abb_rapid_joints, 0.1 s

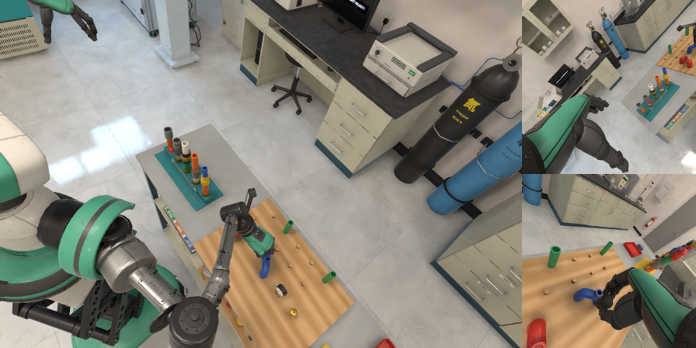R joints 75 122 -88 129 53 -86 111, 220 -578 159, 0 -1 -100, -12 -99 1, 21, tips 15 29 124, 23 65 125, 7 64 125, -10 43 56, -22 42 51. L joints 103 23 -33 71 80 -114 -3, 480 133 565, 0 0 -100, -62 78 0, 96, tips 15 12 123, 21 -106 124, 4 -106 125, -13 -107 122, -28 -104 102. Torso joints 331. Base. Camera -155 -541 1111, 57 4 -82, 27 -95 15
T_ROB_R: MoveAbsJ [75.4,121.6,-88.3,129.3,52.6,-86.4,111.0], vmax, fine, tool0;
T_ROB_R: g_MoveTo 20.7;
T_ROB_R: Set_thumb [15.3,28.7,124.1];
T_ROB_R: Set_index [23.4,65.0,124.8];
T_ROB_R: Set_middle [6.6,63.6,124.9];
T_ROB_R: Set_ring [-10.1,43.1,55.9];
T_ROB_R: Set_little [-22.0,42.0,50.7];
T_ROB_L: MoveAbsJ [103.0,23.3,-32.9,71.5,80.2,-113.8,-3.5], vmax, fine, tool0;
T_ROB_L: g_MoveTo 96.0;
T_ROB_L: Set_thumb [15.1,12.0,123.1];
T_ROB_L: Set_index [21.1,-105.7,124.2];
T_ROB_L: Set_middle [4.0,-106.2,125.3];
T_ROB_L: Set_ring [-12.5,-106.9,121.5];
T_ROB_L: Set_little [-28.1,-104.4,102.2];
Set_torso [331.4];
Set_base [0.0,0.0,0.0];

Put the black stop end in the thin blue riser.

T_ROB_R: MoveAbsJ [75.5,121.4,-85.8,130.9,52.4,-82.8,103.7], vmax, fine, tool0;
T_ROB_R: g_MoveTo 6.0;
T_ROB_R: Set_thumb [16.1,39.3,121.5];
T_ROB_R: Set_index [22.7,59.8,123.3];
T_ROB_R: Set_middle [6.4,58.2,123.0];
T_ROB_R: Set_ring [-10.4,42.5,56.2];
T_ROB_R: Set_little [-21.7,42.0,50.6];
